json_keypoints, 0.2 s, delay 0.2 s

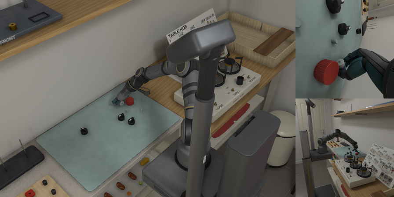R 593 -75 26, 55 -13 -83, 9 99 -10, 20, tips 12 23 104, 18 56 105, 3 56 104. Base. Camera -404 714 1159, 53 -53 -66, -72 -69 -3
{"arm": {"points": [527.0, -59.9, 125.5, 591.1, -95.3, 28.3, 594.6, -55.3, 24.4], "thumb": [12.5, 23.0, 103.9], "index": [17.5, 56.1, 105.1], "middle": [3.1, 55.8, 104.4]}, "base": [0.0, 0.0, 0.000]}

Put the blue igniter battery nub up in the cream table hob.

{"arm": {"points": [527.0, -59.7, 140.9, 591.8, -87.4, 43.0, 594.0, -62.9, 40.6], "thumb": [14.7, 41.4, 98.2], "index": [16.9, 43.3, 101.1], "middle": [3.2, 50.4, 102.9]}}
